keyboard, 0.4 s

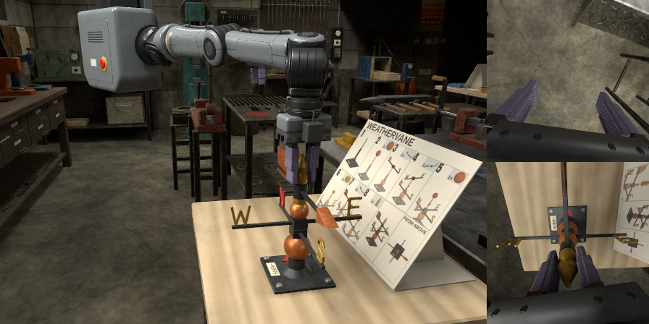R 116 255 723, 0 100 0, 95 0 32, 30. L 72 186 1871, 6 100 -3, 28 -5 -96, 94. Base. Camera 480, 0 30 95, 100 -1 0

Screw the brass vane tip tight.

R> a1 q4 z9
